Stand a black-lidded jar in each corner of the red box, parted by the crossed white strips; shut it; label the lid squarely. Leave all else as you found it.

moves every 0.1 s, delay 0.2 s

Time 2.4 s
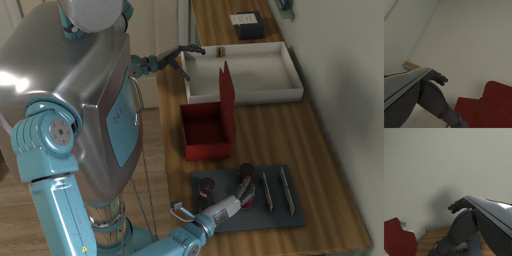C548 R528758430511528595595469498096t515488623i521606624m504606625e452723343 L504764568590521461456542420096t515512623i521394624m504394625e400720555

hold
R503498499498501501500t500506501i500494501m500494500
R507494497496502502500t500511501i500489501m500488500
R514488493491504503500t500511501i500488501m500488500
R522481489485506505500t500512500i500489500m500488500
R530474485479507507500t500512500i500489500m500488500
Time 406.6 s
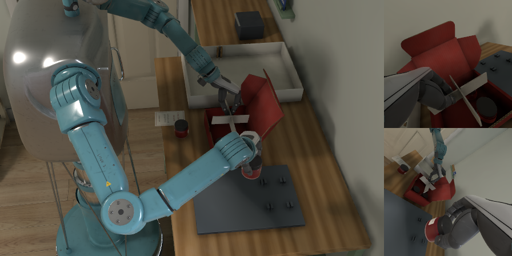C548 R544745442529596506527486595046t515513624i521574625m504574626e467722384 L535785529507594466401502486000t515460624i521447626m503448625e464734601

L502523500
L501526500
L500528500e498508493
L500527500
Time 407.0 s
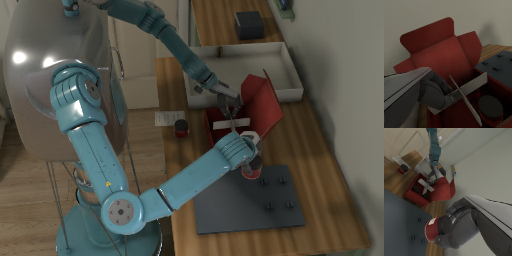C548 R544745442529596506527486595046t515513624i521574625m504574626e467722384 L537794529513593466401509486000t515460624i521447626m503448625e461739599

L500525500
Rt499517498m500493498 L500522500
L500517501t500488496i500509496
L500512500
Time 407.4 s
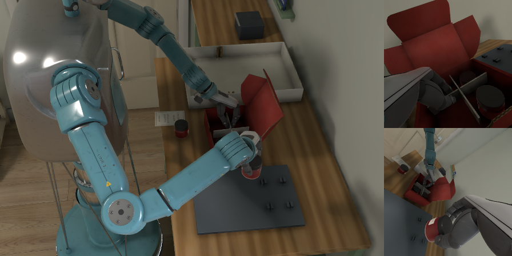C548 R544745442529596506527486595046t515513624i521574625m504574626e467722384 L537804529513593466401509486000t515460624i521447626m503448625e460743596

L500508500
L500504500
hold
Rt501518498i500491499m501494498
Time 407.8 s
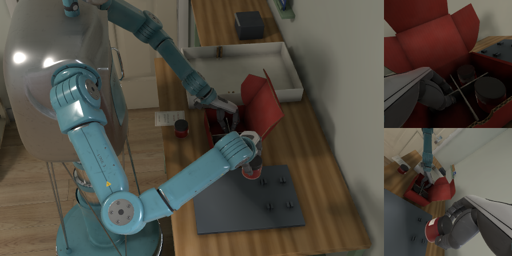C548 R544745442529596506527486595046t514513624i521574625m504574625e467722384 L537809529513593466401509486000t515461624i521448625m503448625e460744594

hold
hold
Lt500493498i499504498m501502499
L500499500t500499500i500500501m500501500
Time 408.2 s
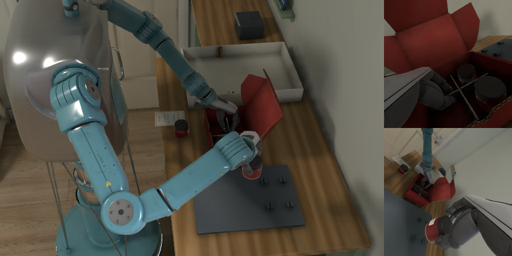C548 R544745442529596506527486595046t514513625i521574626m504575625e467722384 L537809529513593466401509486000t515461624i522448625m503448625e460744594

Lt500501500i500499500m500499500
Lt500502500i500499500m500498500
Rt502517498i499490498 Lt500502500i500497500m500497500
Lt500502500i500497500m500497500
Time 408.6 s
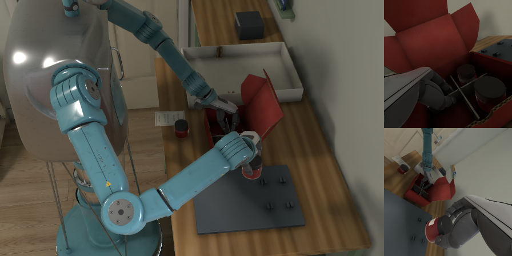C548 R544745442529596506527486595046t514513625i522574626m504575625e467722384 L537809529513593466401509486001t515463625i521447626m504447626e460744594

Lt500508500i500492500m500491500
Lt500512500i500487500m500487500
L500497500t500516500i500483500m500487500
L500493500t500518500i500482500m500486500
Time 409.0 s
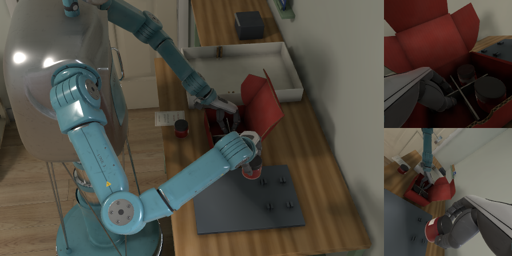C548 R544745442529596506527486595046t515513625i521574626m504574625e467722384 L537809529513593466401509486013t515468625i521440626m504440626e460744595

L499483500i500486500m500485500
R500500501 L498474500501501500500
R500502506 L495465499503504499500e507483515
R499504514500498500500 L490461499504507499500
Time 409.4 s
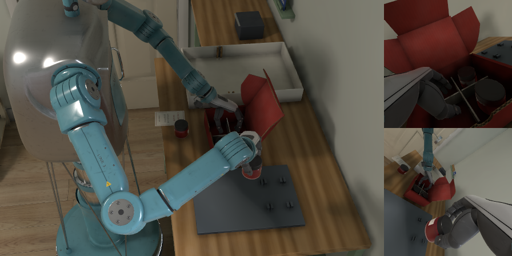C548 R544745442529596506527486595046t515513625i521574626m504574625e467722384 L536804529513593466401509486051t515486625i521420626m504421626e460742597

R499507526500496500500 L483464499507511499500
R498510536501495500500 L476471498511515499500
R497513547501493500500 L469480498514520498500
R497515553501492499500 L465488499516523498500
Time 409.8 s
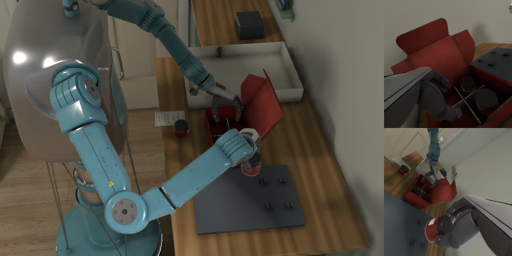C548 R544747449528596507524486596046t515513625i521574626m504574625e471726388 L531789529511595472401511499055t515488625i521418626m504418626e462734604

R498517556501492500500 L463495500517524498500e503482513
R498518556501492500500 L464499501517525498500e504483510
R498519556501492500500 L465503501517525498500e503486507
R498520556501492500500 L466506501517525498500e503489504
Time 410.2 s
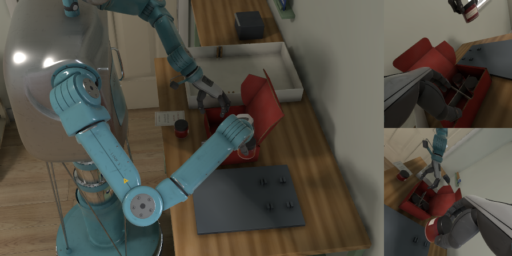C548 R543754471527596511513485598046t515513625i521574626m504574625e479734400 L517785529509599491406511533055t515488625i521418626m504418626e463727609

R499520555501492500500 L467509501516523498500e504492501
R499521554501491500500 L468511501515522498500
R500522554501491499500 L471513500513518498500
R501523554501492499500 L475513498510514499500
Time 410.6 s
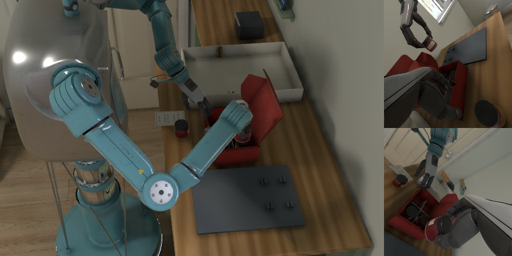C548 R542762494525596515502484599046t515513625i521574626m504574625e485739416 L503788530512599512423502564055t515488625i521418626m504418626e464724610

R503524553501493500500 L482511498507509499500
R504525551501493500500t502518497m500494498 L489508498504506500500
R505523546501494500500 L495504499
R505521539501495500500
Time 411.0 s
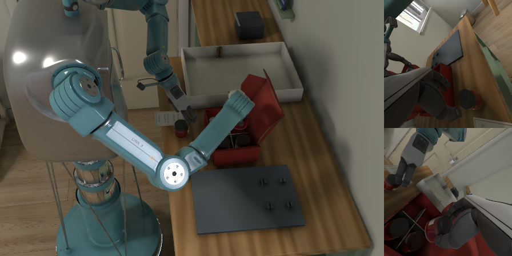C548 R542772517523595519490483598046t515513625i521574626m504574625e489741435 L494792530518596522436494577055t515488625i521418626m504418626e465726609

R504515528501497499500
R503510518501498499500 L500500500
R502504508
R501500502500500500500
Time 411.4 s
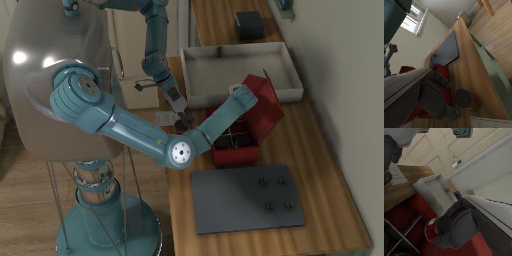C548 R544780531522595521484482597046t516513624i521574626m504574625e491740448 L493793530517596522437493578055t515488625i521418626m504418626e465726609

hold
hold
hold
R500503501 L500502500t500504500i500496500m501497500
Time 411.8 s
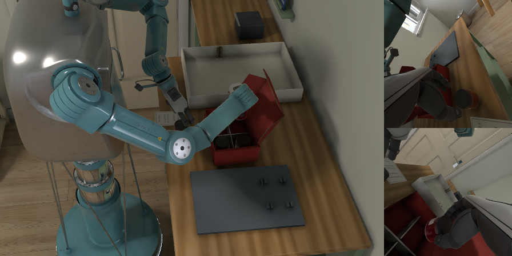C548 R544781533522595522483482597046t516513624i521574626m504574625e491740449 L493793530517596522437493578055t515488625i521418626m504418626e465726609

R501508502500500501500 L500504500
R501515503500500502500 L500507500
R502521503t500518497 L500510500
R501527502500500501500 L500511500
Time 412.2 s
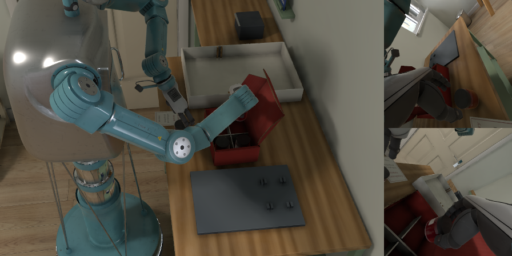C548 R544784533521595522483482597046t516513624i521574626m504574625e491740451 L493794530517596523437493578062t515492625i521415626m504415626e464727608

R500529501 L500512500
R500529501 L500512499
R500527501 L500512499e500504497
R500522500 L500511500e500503498
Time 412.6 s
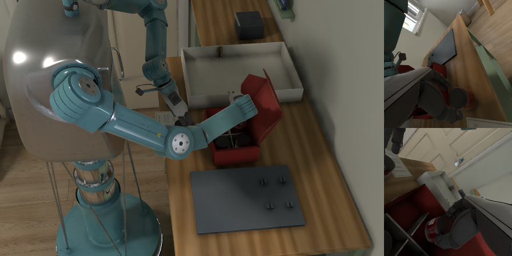C548 R545796534520596522484481597046t515513624i521574626m504574625e489741456 L493799530517596523437493578062t515492625i521415626m505415626e463729608

R500516500 L501510500e499503498
R500510500 L500508500
R500506500 L500505500
hold
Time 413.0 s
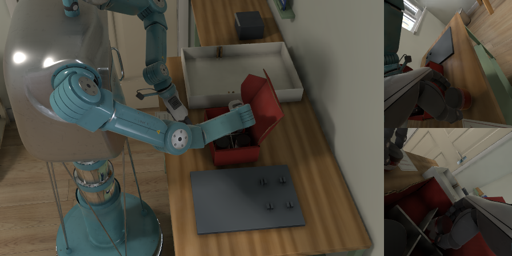C548 R545803534520596522484481597046t515513624i521574626m504574625e488741460 L493803529517596522437493578062t515492625i521415626m505415626e463731607

L499501500
hold
hold
hold
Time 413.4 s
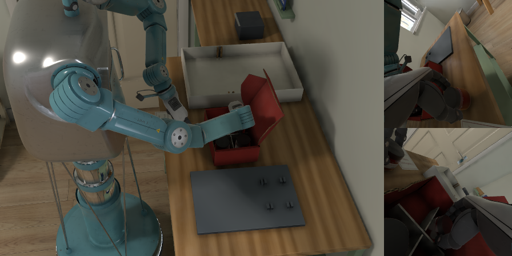C548 R545804534520596522484482597046t515514624i521574626m504575625e488741460 L493804530517596522437493578062t515492625i521415626m505415626e463731606

R500501500t500509499i500495499m500497499 Lt500496500i500503500m500505500
Rt501500500i500499500m500499500 L501500500
Rt500499500i500501500m500501500 Li500503500m500505500
Rt500498500i500501500m500501500 Lt500497500i500504500m500505500
Rt500498500i500502500m500502500 Lt500497500i500504500m500506500
Rt500498500i500502500m500502500 Lt500497500i500505500m500506500
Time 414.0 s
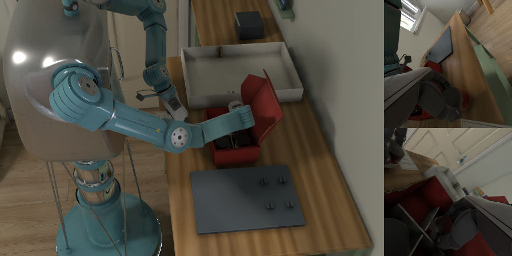C548 R545804534520596522484482597049t515512624i521576626m504576625e488741460 L493804530517596522437493578054t515488625i521418626m505420626e463731606

Rm500502500 Lt500502500i500506500m500506500
Rt500501500i500502500 Li500506500m500500499
Rt500502500i500503500m500502500 Li500507499
Ri500502500 Lt500496499i500502499m500502499
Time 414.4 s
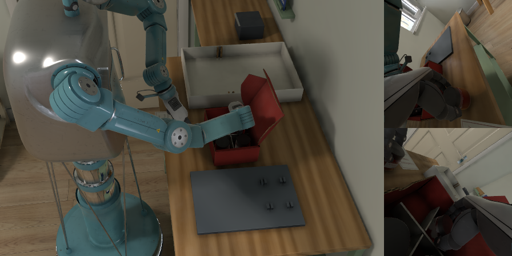C548 R545804534520596522484481597053t515510624i521578626m504579625e488741460 L493804530517596522437493578049t515489625i521424626m505426626e463731606

Rt500502500 Lt501489499i499505499m500505500
Lt501483498i499508498m500507499
Lt501483498i499510498
Rm500502500 L500499500t501482498i500512498m500507498
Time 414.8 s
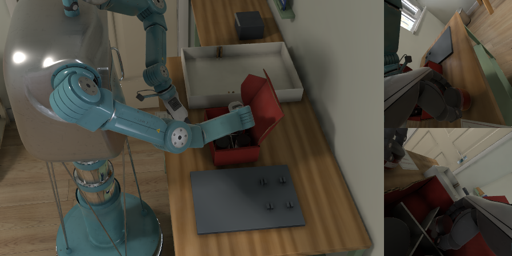C548 R545804534520596522484481597053t515512624i521580626m504579625e488741460 L493804530517596522437493578046t515488624i521426625m504427625e463731606

L500494500
L500487500
R500497500m501502500 L501480500500501499500t500483498
R500492500 L503472500500502500500
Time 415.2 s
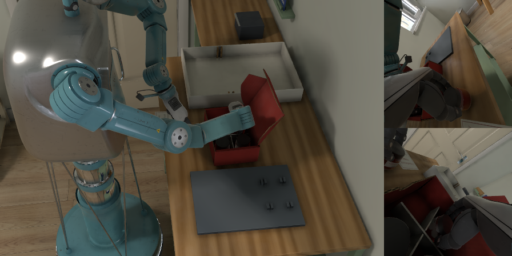C548 R545804534520596522484481597053t515512624i521580626m504580625e488741460 L493803530517596522437493578045t515488624i522426625m504428625e463730607

R500485500 L506467501500503500500
R499476499m500501500 L510465501500504500500e511474507
R499468496 L514468502501506500500
R499461491501499500500m499499500 L519472500501508500500
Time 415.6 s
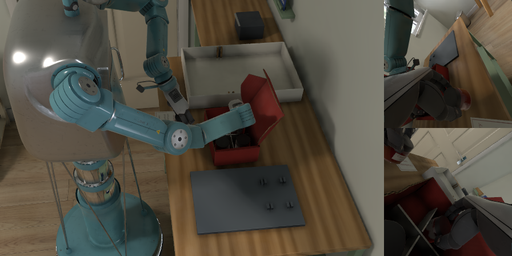C548 R545800534520596522484481597053t515512624i521580626m505581625e489742457 L495791530518596522440493580045t515488624i522427625m504428625e466723610

R500459484502498499500 L523478499500508500500
R501460476502498498500 L528484498500509500500
R503463468503497496500e503496463 L531491497500509500500
R506465461505496495500 L531495498500508500500
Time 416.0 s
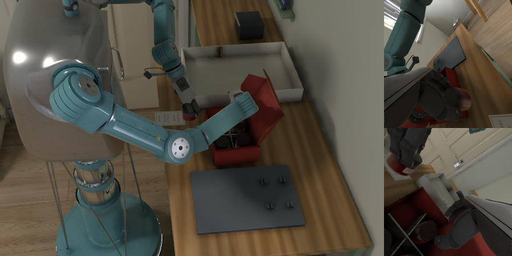C548 R545782528522595524481480596053t515513624i521580626m504580625e490741446 L505780530521596520450493587045t515488624i522427625m504428625e470712610

R509467458505495495500 L530499500500507500500
R512468458505494495500 L529502502501506500500
R516470459505494494500 L528505503501505500500e510489490
R520473461505495494500 L525505504500504500500
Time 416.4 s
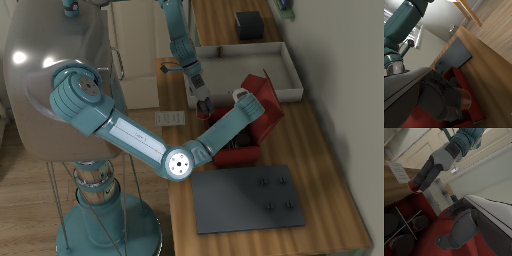C548 R547769514526592531475476594053t515513624i521580626m504580625e491739431 L516779530523596518459493591045t515488624i522427625m504428625e474707607

R522478465504496495500 L519504503500503500500
R522484470504496496500 L512503502
R518492478503497497500 L507502501500501500500
R513498486502498498500
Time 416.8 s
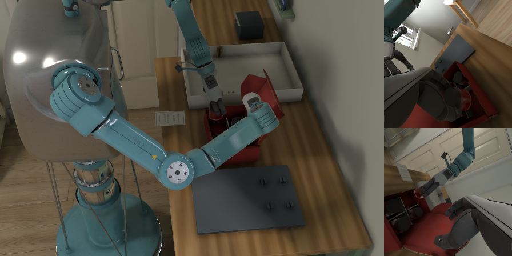C548 R557758497531586540465471589053t515513624i521580626m504580625e493734425 L526781531524596517464492593045t515488624i522427625m504428625e477705604

R508501493
R504500498500500499500
R501500500
hold
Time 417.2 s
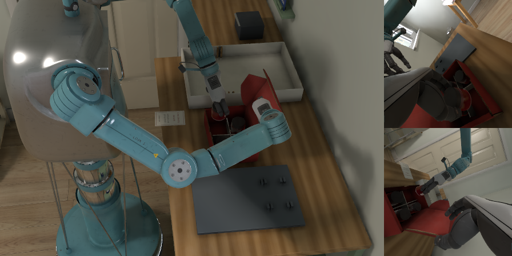C548 R561757494532585542463470588053t515513624i521580626m504580625e494732425 L527782531524596517465492593045t515488624i522427625m504428625e477705604

hold
hold
L500502501499500500500
L500507501
L501514501498500501500
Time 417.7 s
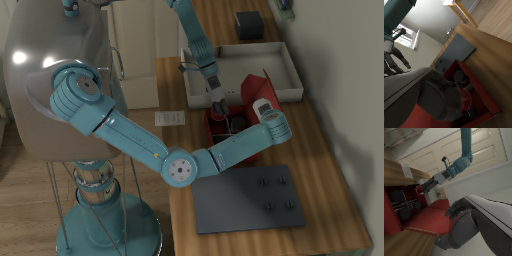C548 R561757494532585542463471588053t515513624i521580626m504580625e494732425 L527782531524596516465493593045t515488624i522427625m504428625e477705604

L501521500497500501500
L501526500
L500529500
L500528500t502482498i499511498m500507498
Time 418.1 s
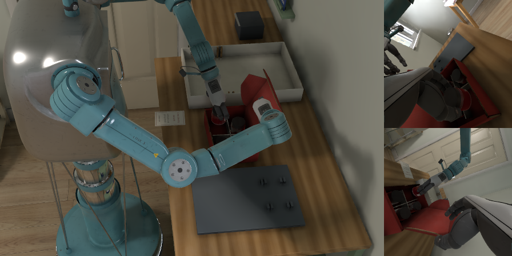C548 R561757494532585542463471588053t515513624i521580626m504580625e494732425 L527790531523596514464495593045t515488624i522427625m504428625e476710603

L500526500
L500520500
L500515500
L500509500
